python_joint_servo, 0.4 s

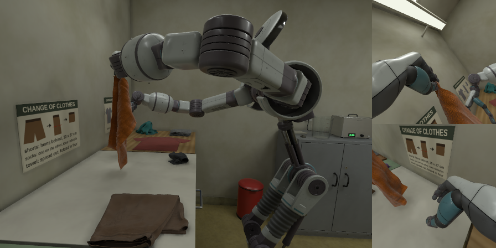R joints 88 38 -53 67 92 -69 5, 884 -203 1037, -27 44 -86, 91 40 -8, 60, tips 21 18 153, 30 98 155, 6 98 154. L joints 129 52 -105 97 36 18 65, 812 56 1364, 43 -74 -52, -25 46 -86, 0, tips 23 -47 154, 31 -65 156, 9 -59 154. Torso joints 490. Base. Camera 429 1073 1291, 5 -99 -16, -100 -5 2
right.servo_j([1.527, 0.664, -0.924, 1.173, 1.604, -1.200, 0.095])
right.gripper.move(0.060)
right.move_thumb(0.021, 0.018, 0.153)
right.move_index(0.030, 0.098, 0.155)
right.move_middle(0.006, 0.098, 0.154)
left.servo_j([2.260, 0.903, -1.825, 1.699, 0.620, 0.317, 1.137])
left.gripper.move(0.000)
left.move_thumb(0.023, -0.047, 0.154)
left.move_index(0.031, -0.065, 0.156)
left.move_middle(0.009, -0.059, 0.154)
torso.move(0.490)
base.move(0.000, 0.000, 0.000)

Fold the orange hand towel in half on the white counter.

right.servo_j([1.504, 0.561, -0.843, 1.056, 1.744, -1.229, 0.031])
left.servo_j([2.353, 0.871, -1.972, 1.576, 0.515, 0.651, 1.308])
left.move_thumb(0.026, -0.085, 0.136)
left.move_index(0.028, -0.036, 0.143)
left.move_middle(0.007, -0.049, 0.148)
